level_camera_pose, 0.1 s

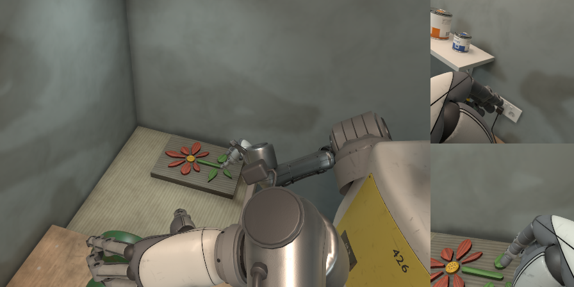R 113 857 823, -55 82 16, 33 4 94, 35, tips 13 15 134, 16 86 135, 7 47 80, -11 43 71. L -68 410 250, -43 60 68, 84 0 54, 104, tips 9 10 133, 25 -112 135, 6 -113 135, -11 -113 131. Camera 1039, 6 69 72, 100 -9 0
R528714456445582516533504594035t500500500i500500500m500500500r500500500 L483602313457560568584500554104t500500500i500500500m500500500r500500500

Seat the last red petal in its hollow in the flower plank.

R530715455446582516533504594035t500501500 L483603313
